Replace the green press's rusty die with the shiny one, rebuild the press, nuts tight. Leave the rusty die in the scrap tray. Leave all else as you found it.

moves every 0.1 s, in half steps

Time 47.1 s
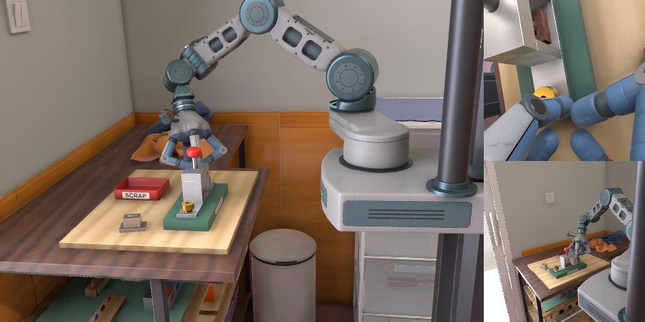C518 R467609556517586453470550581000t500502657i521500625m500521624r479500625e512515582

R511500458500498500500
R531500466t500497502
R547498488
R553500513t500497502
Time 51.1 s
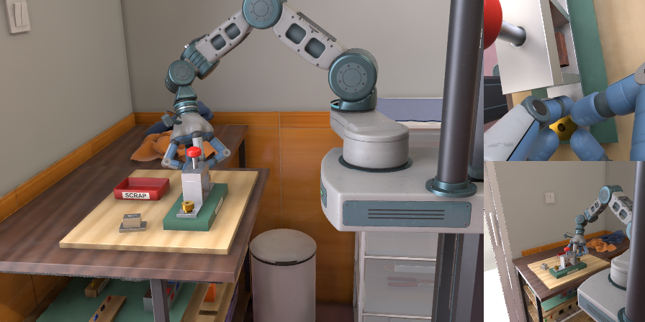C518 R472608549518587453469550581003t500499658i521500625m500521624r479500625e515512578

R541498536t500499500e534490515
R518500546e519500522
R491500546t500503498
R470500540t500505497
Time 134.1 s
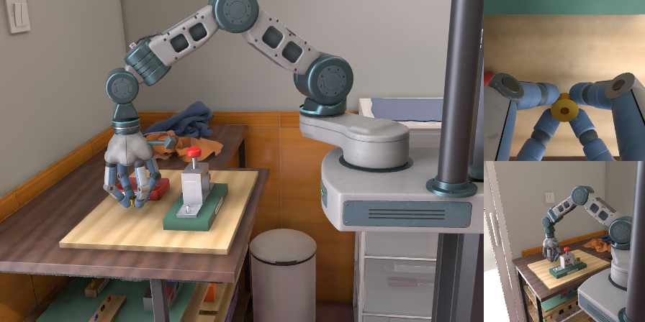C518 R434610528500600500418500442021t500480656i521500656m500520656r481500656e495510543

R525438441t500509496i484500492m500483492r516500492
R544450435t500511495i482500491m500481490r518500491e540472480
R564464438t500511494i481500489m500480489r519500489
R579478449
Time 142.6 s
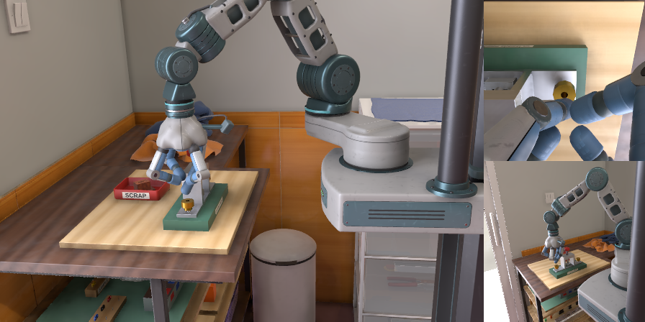C518 R466600512500600500419500442000t500503656i520500627m500521628r481500629e518495541

Rt500495502i501500497m500501496r497500497
R500498500r499500496
R495490496505496494500
R488484489512490484500e467520477
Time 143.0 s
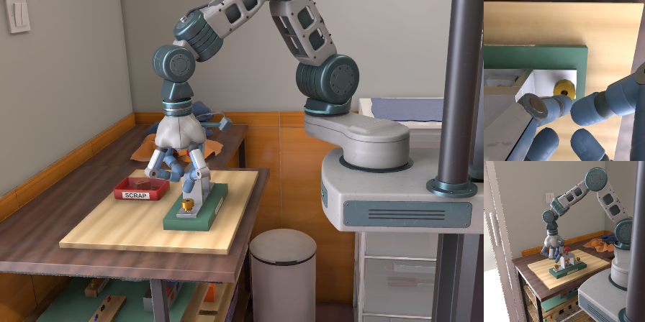C518 R465598512503600503420504440004t500499658i521500625m500522625r479500625e517495541

R479498479523482473500t500501500m500499500
R475518473531476466500
R473534469533476463500
R477538470533478467500
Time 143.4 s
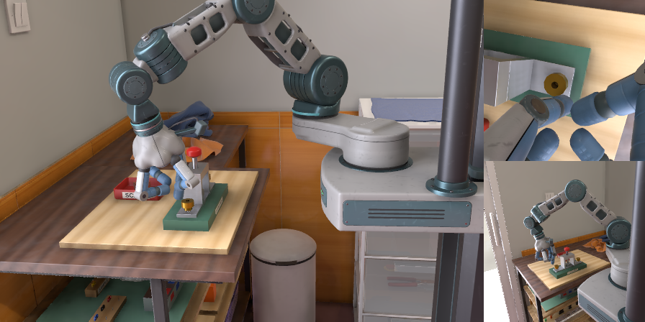C518 R461602507525593525435536433002t500500658i521500625m500521625r480500625e501505525

R487538478527482475500
R492536484519486485500
R496522492510492493500
hold
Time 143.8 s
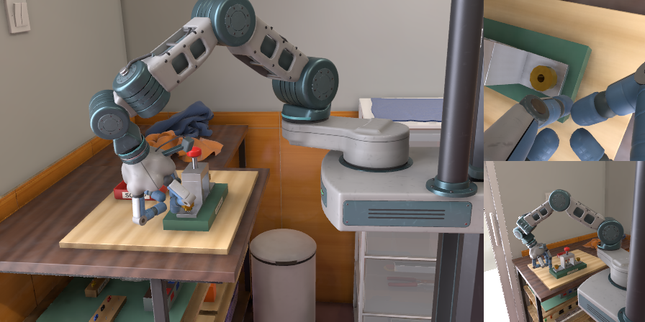C518 R459608504532587538445550433002t500500658i521500625m500521625r480500625e490514510

R502500501502500501500
hold
R500500503
R503500520
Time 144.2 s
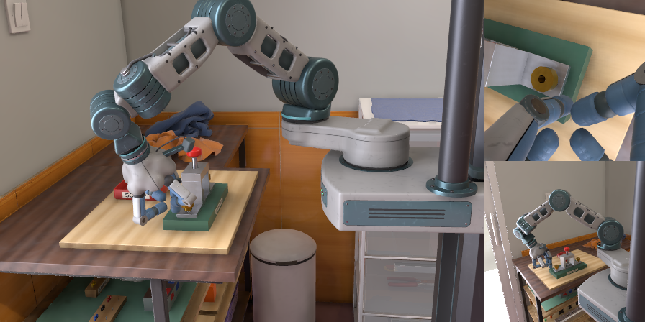C518 R459608505532587538445550433002t500500658i521500625m500521625r480500625e490514509

R504500541
R507500550
R509500547
R525500537
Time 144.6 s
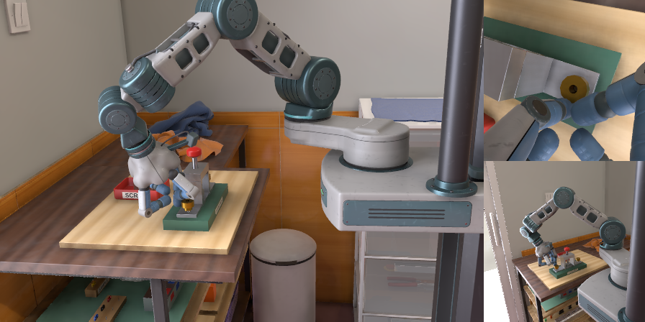C518 R461608515532587538444550433000t500502656i521500625m500521625r480500625e492512515

R540500520t500496502
R546500495
R545500471
R524498455
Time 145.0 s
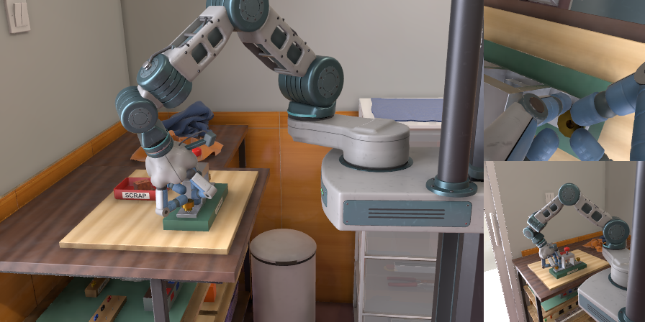C518 R470608513532587539444550433005t500497659i521500625m500521625r480500625e497509518

R501500453
R475500463t500503499
R459500479t500504498
R452500504t500506497
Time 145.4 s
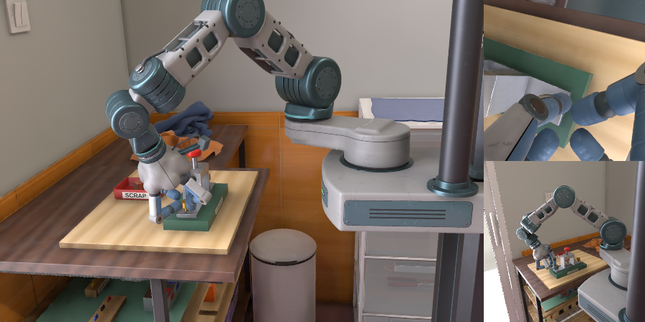C518 R466608505532586539445550433002t500499658i521500625m500521625r480500625e495511512

R450502530
R471502548
R498500549
R522500537t500498501e518494529
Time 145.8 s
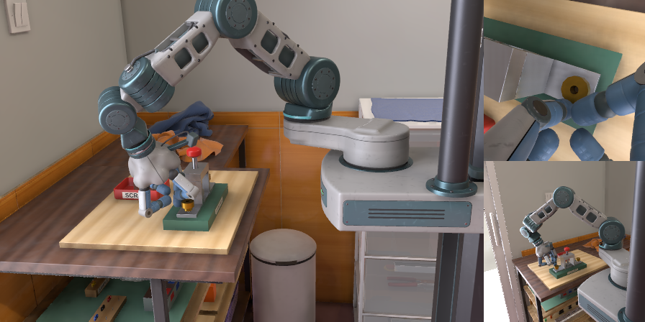C518 R460608514532587538445550433000t500504655i521500625m500521625r480500625e491511515

R540500517t500496502
R545500494t500497502
R545500471t500497502
R525500454
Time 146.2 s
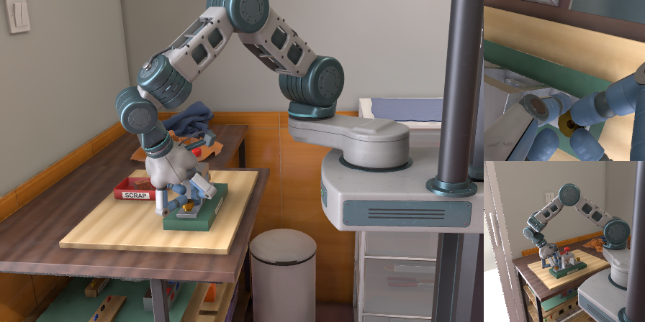C518 R469608514532587538444550433004t500497659i521500625m500521625r480500625e497509518

R500498450
R476500462
R459500481t500503498
R452500507t500504498
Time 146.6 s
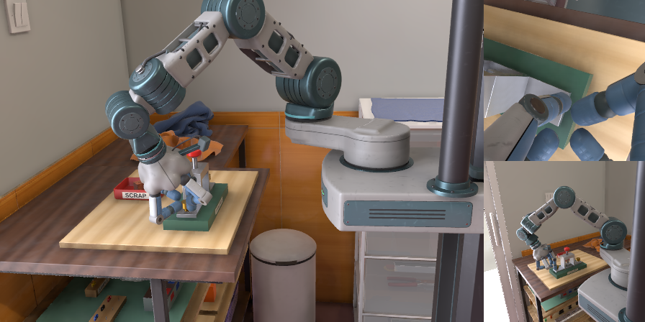C518 R466608505532586539445550433003t500499658i521500625m500521625r480500625e495511512

R450500530t500505497
R471502548
R497502550
R522500537t500497502
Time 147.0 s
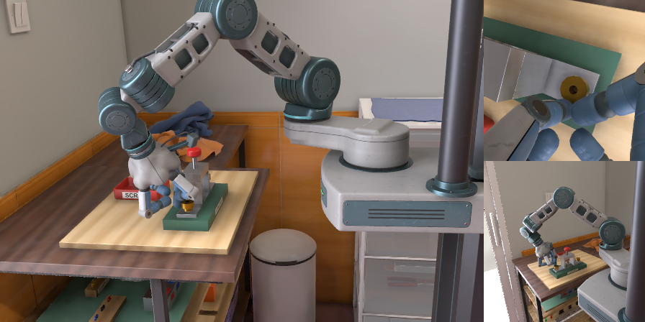C518 R461608515532587538444550433000t500504655i521500625m500521625r480500625e491512515

R540500520
R548500493t500495503
R545500471t500496502
R524498455e512506487
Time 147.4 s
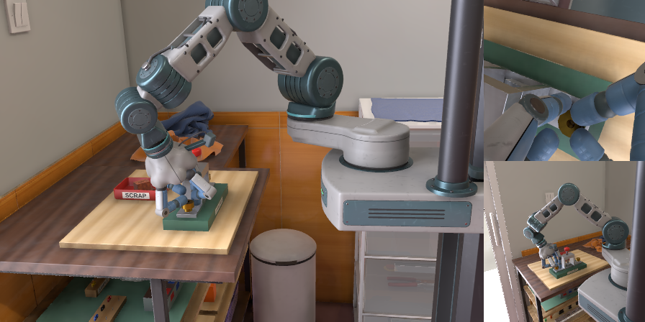C518 R469608513532587539445550433005t500496659i521500625m500521625r480500625e497508518

R502500451
R478500463t500503498
R460500480t500504498
R451500505t500506497
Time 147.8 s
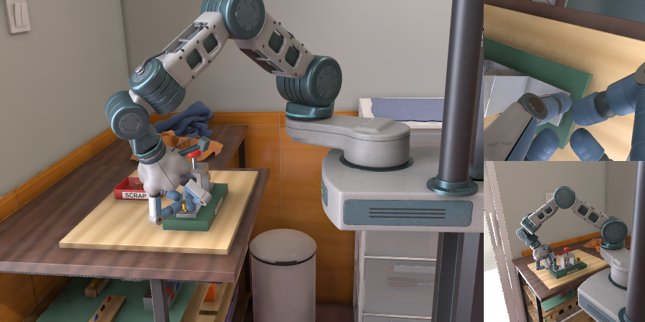C518 R465608506532586539445550433003t500498658i521500625m500521625r480500625e495512513

R451500531
R471502548
R497502550
R524500541t500495503
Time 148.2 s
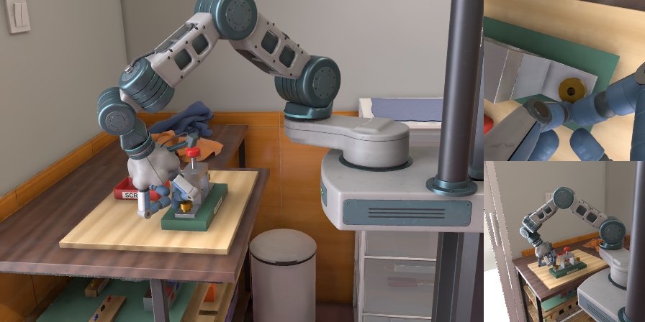C518 R460608513532587538445549433000t500507653i521500625m500521625r480500625e491512515

R543500523t500494504
R551500496t500493504
R551500469t500493504
R526500452t500497502
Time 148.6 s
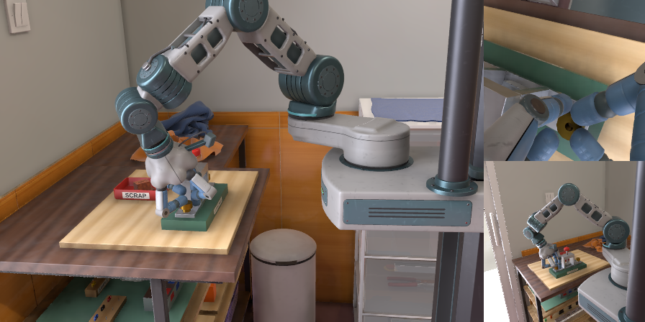C518 R470608513531587538444550433003t500498659i521500625m500521625r480500625e497509518

R501500453t500499501
R478500466t500501499
R460500480t500502498
R452502487t500502499
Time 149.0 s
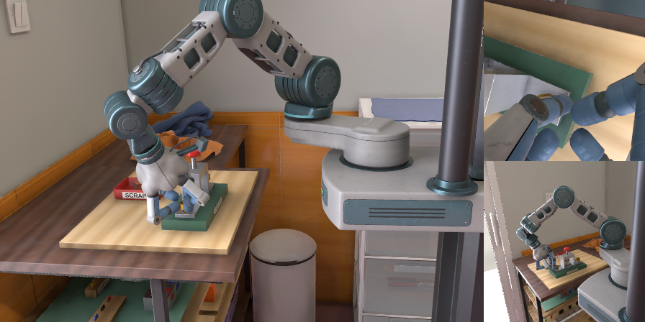C518 R464608505532587538445550433003t500499658i521500625m500521625r480500625e494511512

R453500489t500501499
R472500494
R491500496
hold
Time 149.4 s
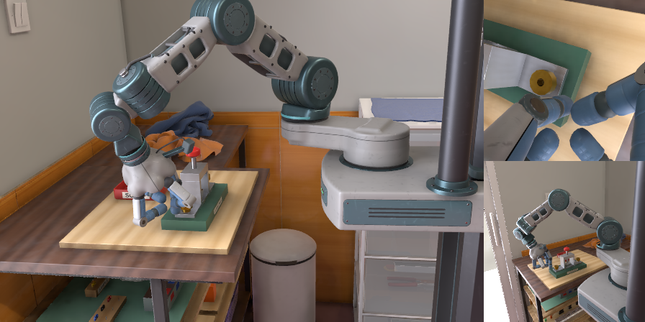C518 R459608504532587538445550433002t500500657i521500625m500521625r480500625e490514509

hold
R501500521
R502500544500502500500
R503502552e507496533
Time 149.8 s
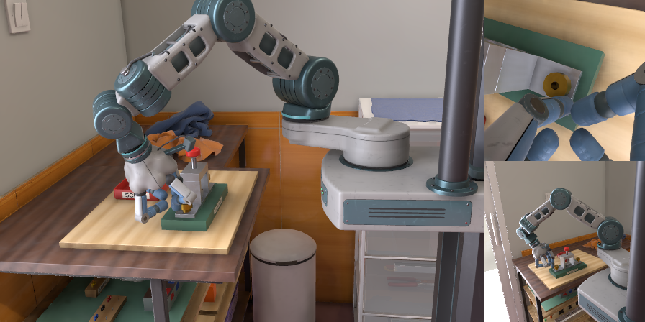C518 R459608510532587538444550434000t500502656i521500625m500521625r480500625e490513511

R508502549e507496530
R526500535t500498502e521488529
R541498519
R548500493t500496503
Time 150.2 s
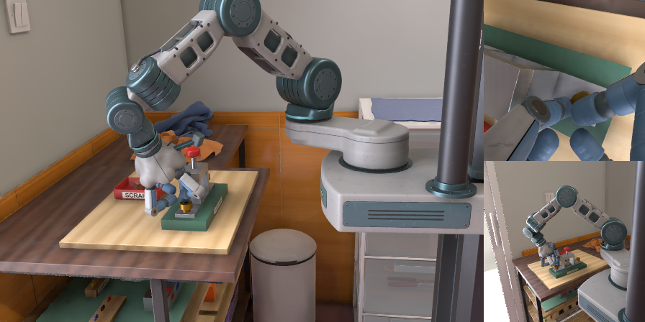C518 R464609517532587538443550434001t500501657i521500625m500521625r480500625e493511518

R546500469t500496502
R525500454
R502500451
R478500463t500502499
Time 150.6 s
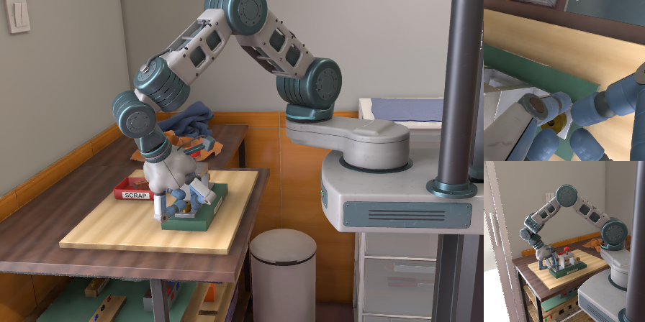C518 R468609508532587538444550434005t500497659i521500625m500521625r480500625e496510515

R459500479t500504498
R452500487
R447500490t500504498
R469502494
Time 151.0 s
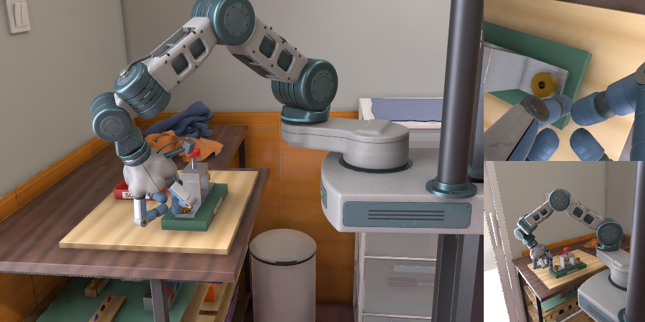C518 R459609505533587538444550434001t500500658i521500625m500521625r480500625e490514509

hold
Rt500499500
Rt500499500
R504500501
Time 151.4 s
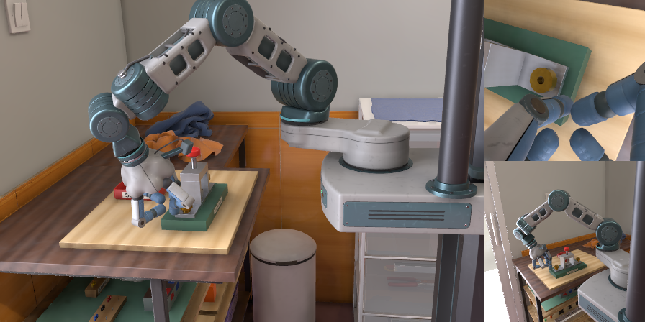C518 R459609504532587538444550434002t500500657i521500625m500521625r480500625e489514509

R523500503
R537500508
R505498534
R465498553
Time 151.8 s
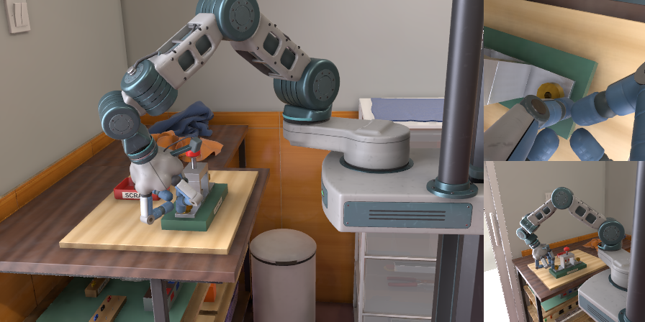C518 R461608508532587538444549433000t500504655i521500625m500521625r480500625e492512511

R461502521t500498502
R487502470t500497502
R524498455e517504488
R544500481e532494511
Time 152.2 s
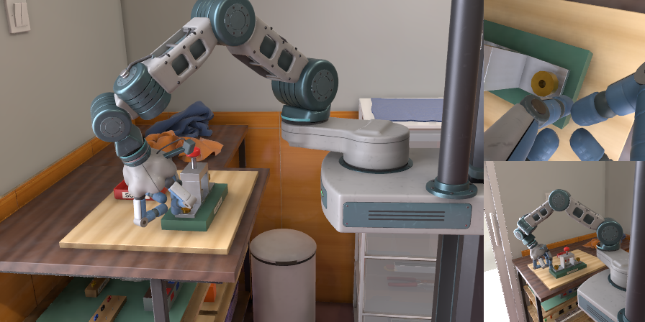C518 R461609505532587538444550434001t500500657i521500625m500521625r480500625e490514510

R513500532
R467500553
R461502518501502498500
R486500472t500496503
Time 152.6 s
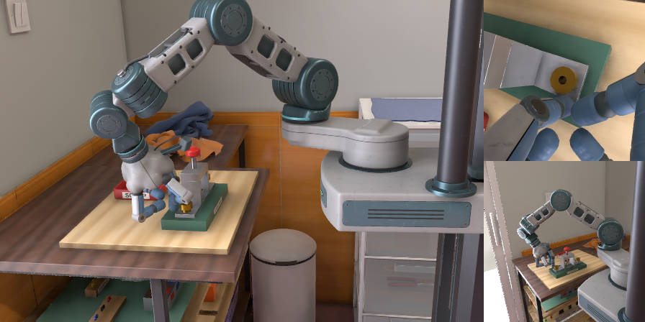C518 R457609509533587538444550434001t500501657i521500625m500521625r480500625e489514512

R526498459t500499501
R546500482
R513500530
R467500553
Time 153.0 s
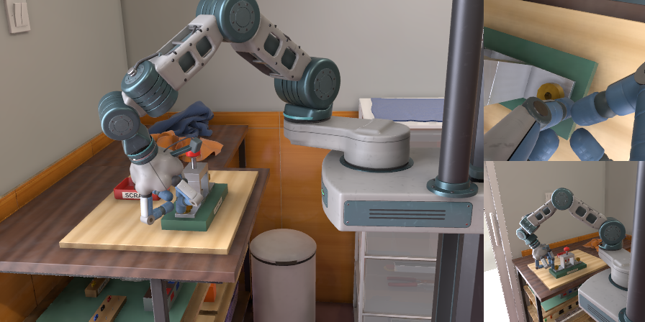C518 R461609508532587538444550434000t500504656i521500625m500521625r480500625e492513511

R460500520
R488500473t500496502
R524500458e514508488
R545500484
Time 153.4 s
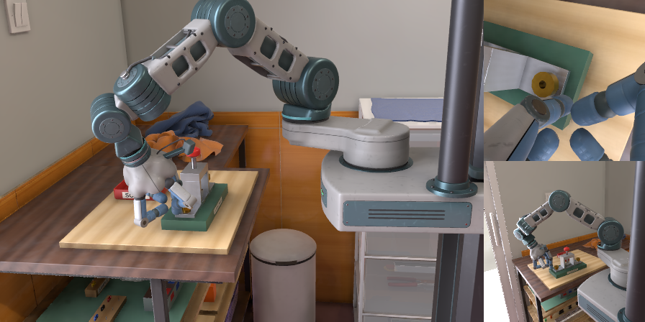C518 R461609505532586539444551434002t500500658i521500625m500521625r480500625e490515510

R511498531
R467500553
R460502520t500496502
R482502474t500496502
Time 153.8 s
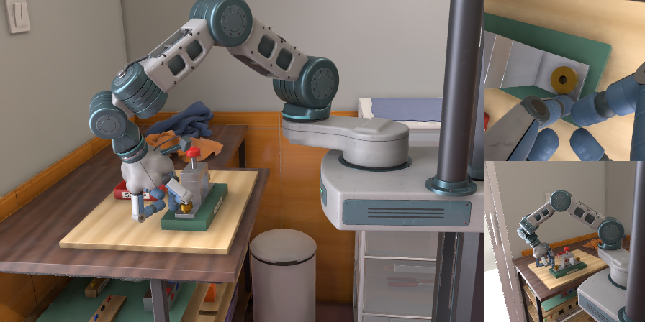C518 R457609510533587538444550434002t500500658i521500625m500521625r480500625e489515512

R497498460t500499500
hold
Rt500501500
hold
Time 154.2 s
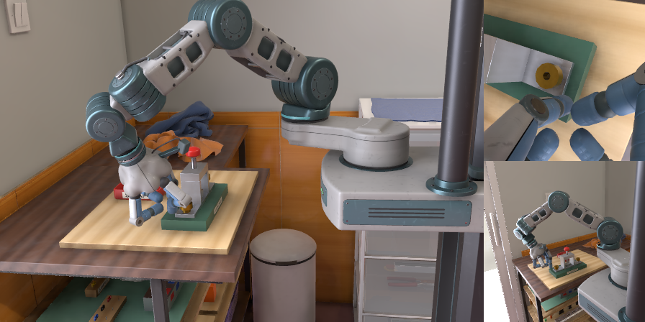C518 R457609506533586538444550434002t500500658i521500625m500521625r480500625e488516509

R504500498
R528500496
R544500501
R513500530
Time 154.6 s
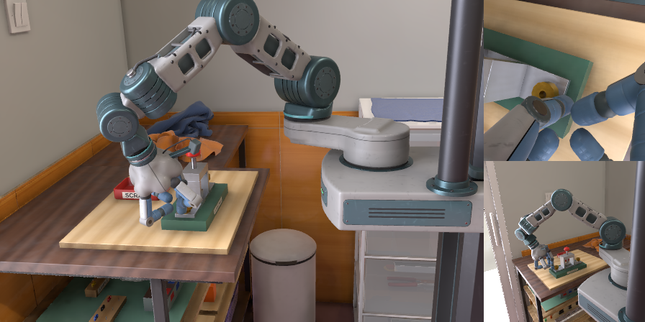C518 R463609506532587539444550434001t500501658i521500625m500521625r480500625e492514511

R467500553
R461502521t500497501
R482502471t500496501
R496498459t500499500
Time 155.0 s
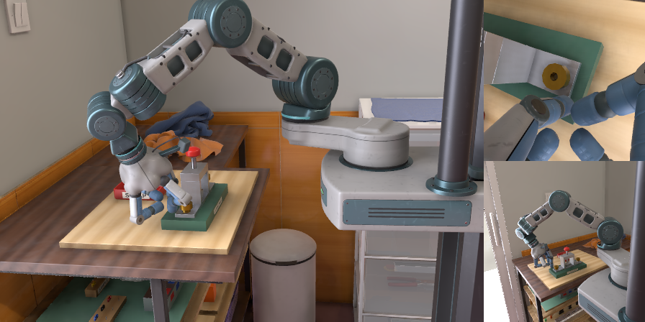C518 R457609506533587538444550434002t500500657i521500625m500521625r480500625e488515510

hold
R499500502
hold
hold
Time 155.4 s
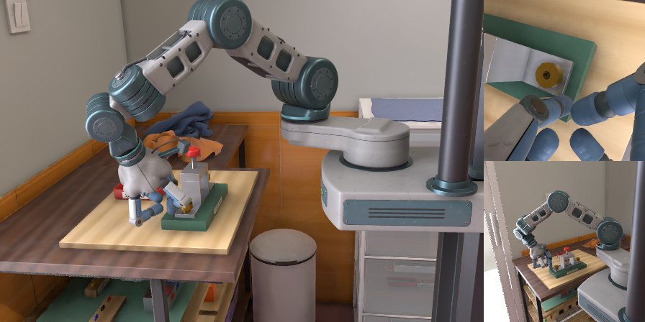C518 R457609506533586538444550434002t500500657i521500625m500521625r480500625e488515509

hold
R528500496e525498514
R548500496
R517498528
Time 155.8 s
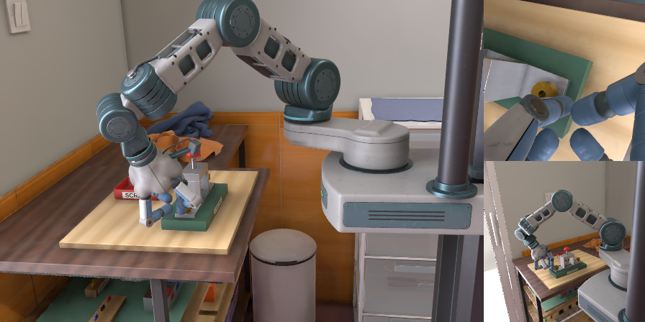C518 R463609506532587539444550434001t500500657i521500625m500521625r480500625e492515511

R467498550
R463502519
R483502472
R497498460
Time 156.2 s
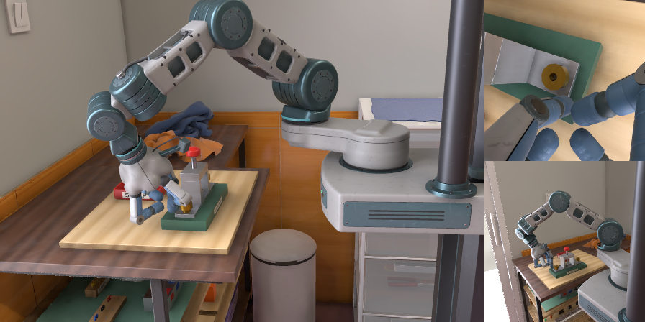C518 R457609506533587538444550434001t500500657i521500625m500521625r480500625e489516510

hold
hold
hold
R492490504491502508500
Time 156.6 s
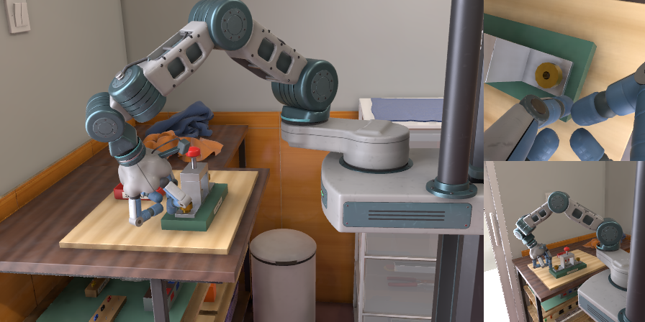C518 R457609506532587538444550434001t500500657i521500625m500521625r480500625e489516509

R480478513481508518500
R469472534472520527500
R459476547470532530500
R462482557471544531500
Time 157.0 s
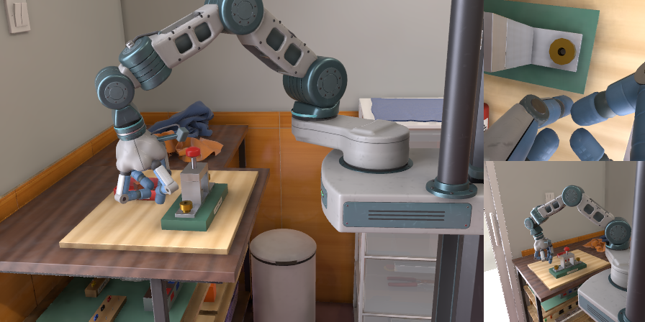C518 R449604512519597517425525438001t500500657i521500625m500521625r480500625e495510526

R470486560477550530500e542482594
R480488563482554527500
R484492564487558523500
R491496561492560517500
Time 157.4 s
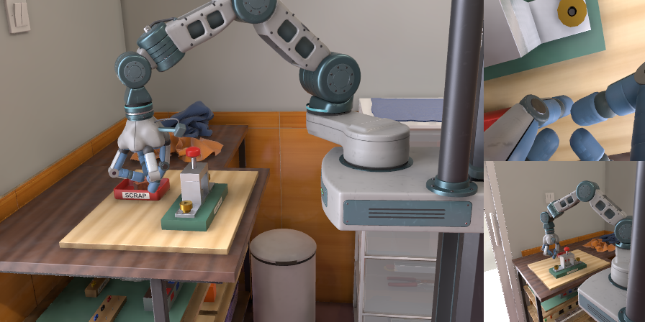C518 R445602525504600502404504473001t500500657i521500625m500521625r480500625e503506543

R497496560497562510500
R501496561499562504500
R504498561498562499500
R509500557498562493500
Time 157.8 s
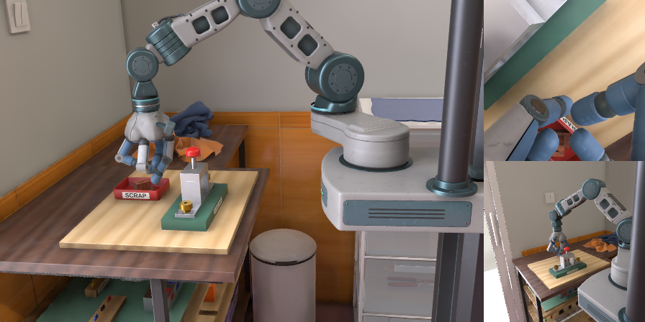C518 R445602538502600499402502518001t500500657i521500625m500521625r480500625e507504550

R515500556497562488500
R519502554494560485500
R522502554492560484500
R529504555489560484500
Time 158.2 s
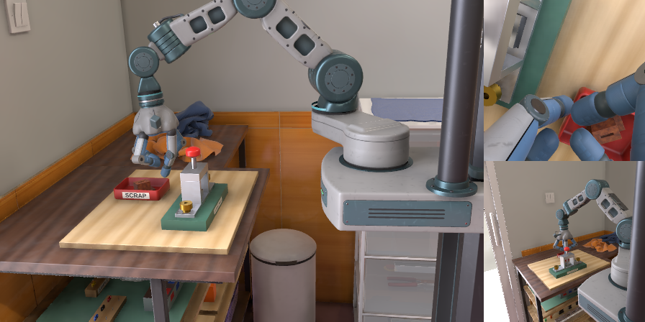C518 R449602549511599492420513559001t500500657i521500625m500521625r480500625e506504558

R534506551485558484500e508510556
R543508550480556483500
R548508549478554483500
R554512541474548485500
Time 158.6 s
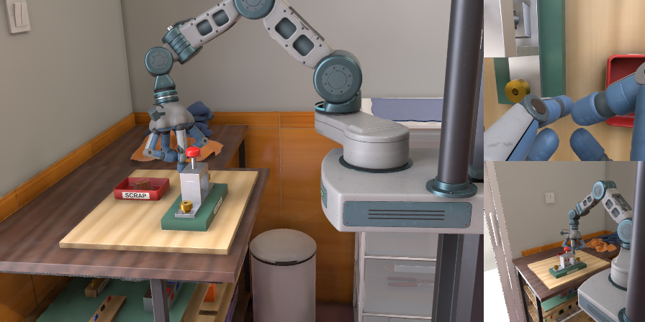C518 R457603558515596476449529581001t500500657i521500625m500521625r480500625e508506570

R557516531471542485500
R551520519472528487500
R538520509477514490500
R520512503486506495500
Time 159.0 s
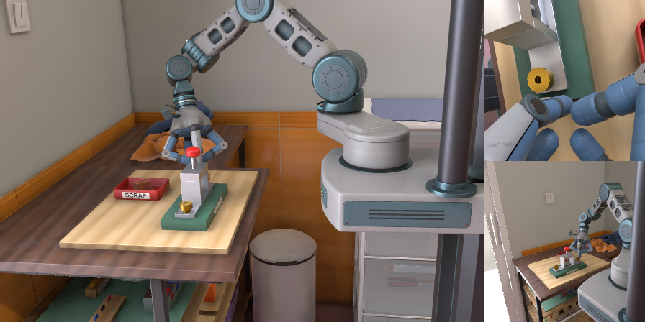C518 R469607562517587454471549582001t500500657i521500625m500521625r480500625e511508582

R507504500
hold
hold
R515500486
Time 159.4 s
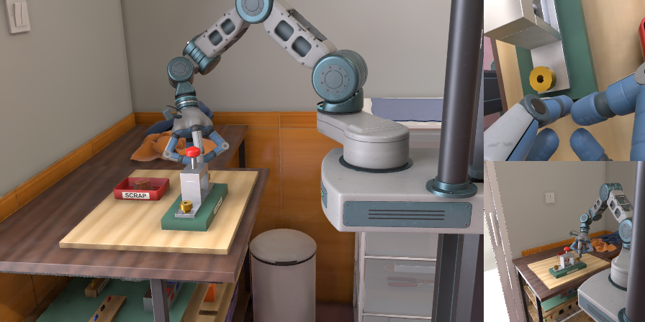C518 R469608562517587453472550582001t500500657i521500625m500521625r480500625e511509583

R533500473
R540498467
R536498469
R517500460
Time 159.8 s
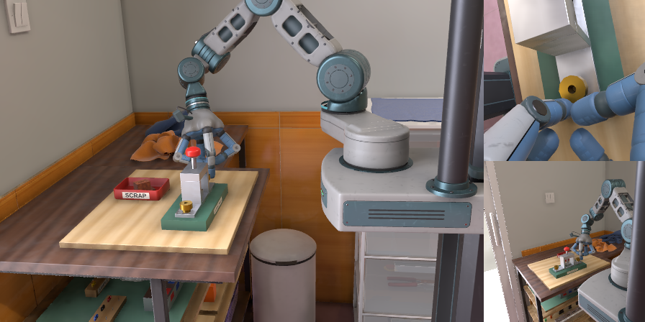C518 R477607556517587453472550582000t500504656i521500625m500521625r480500625e516505580

R497500455t500496503
R470500460t500495503
R448500476t500496502
R446502502t500499500e469524504
